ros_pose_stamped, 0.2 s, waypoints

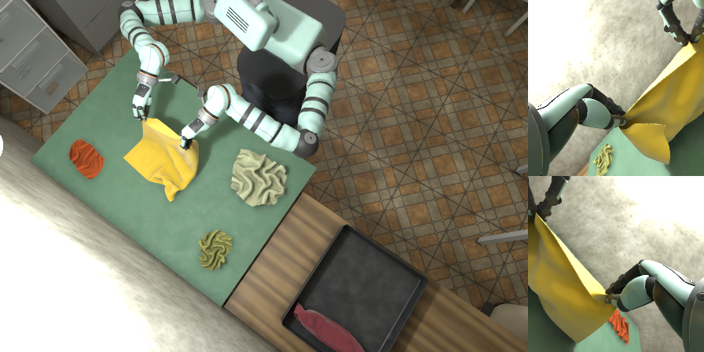R 667 -156 184, 45 8 -89, 88 16 45, 0, tips 11 31 104, 18 40 105, 6 41 104. L 660 19 184, 44 -8 -89, -88 16 -45, 0, tips 12 -34 105, 19 -43 106, 4 -40 105. Base. Camera 817 447 1245, -20 -15 -97, -57 82 -1
right_pose: {position: {x: 0.6666, y: -0.1564, z: 0.1840}, orientation: {x: 0.625, y: 0.745, z: 0.179, w: 0.150}}
right_gripper: {position: 0.0000}
right_thumb: {thumb_x: 0.0115, thumb_y: 0.0309, thumb_z: 0.1038}
right_index: {index_x: 0.0178, index_y: 0.0401, index_z: 0.1048}
right_middle: {middle_x: 0.0059, middle_y: 0.0413, middle_z: 0.1044}
left_pose: {position: {x: 0.6604, y: 0.0186, z: 0.1836}, orientation: {x: -0.625, y: 0.746, z: -0.177, w: 0.148}}
left_gripper: {position: 0.0000}
left_thumb: {thumb_x: 0.0123, thumb_y: -0.0339, thumb_z: 0.1055}
left_index: {index_x: 0.0186, index_y: -0.0434, index_z: 0.1059}
left_middle: {middle_x: 0.0043, middle_y: -0.0403, middle_z: 0.1045}
base: {forward: 0.0000, left: 0.0000, turn_left: 0.000}

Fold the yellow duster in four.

right_pose: {position: {x: 0.6509, y: -0.1564, z: 0.1699}, orientation: {x: 0.628, y: 0.749, z: 0.161, w: 0.136}}
right_thumb: {thumb_x: 0.0175, thumb_y: 0.0632, thumb_z: 0.0861}
right_index: {index_x: 0.0147, index_y: 0.0177, index_z: 0.0917}
right_middle: {middle_x: 0.0039, middle_y: 0.0314, middle_z: 0.0984}
left_pose: {position: {x: 0.6440, y: 0.0185, z: 0.1697}, orientation: {x: -0.628, y: 0.750, z: -0.159, w: 0.137}}
left_thumb: {thumb_x: 0.0174, thumb_y: -0.0709, thumb_z: 0.0837}
left_index: {index_x: 0.0146, index_y: -0.0182, index_z: 0.0921}
left_middle: {middle_x: 0.0041, middle_y: -0.0299, middle_z: 0.0981}
base: {forward: 0.0000, left: -0.0002, turn_left: 0.000}
